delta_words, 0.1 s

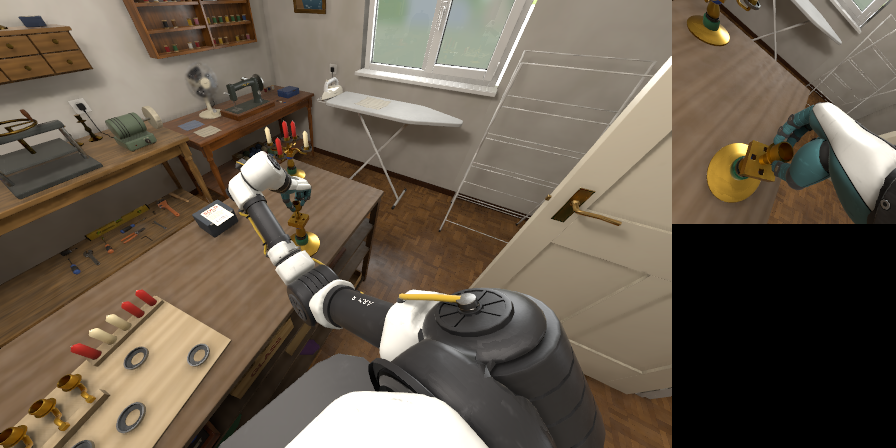R -132 486 558, 0 100 2, 50 -1 86, 20, tips 13 29 124, 25 62 125, 5 66 125, -10 42 58, -22 41 52. Base. Head -37 46. Camera 696, 0 72 70, 100 0 0

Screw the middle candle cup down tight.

R left 1 down 6 near 1 tipnear 1 close 15t511533486i497485494m501482492r499501498l500501499 B500500500 E500500
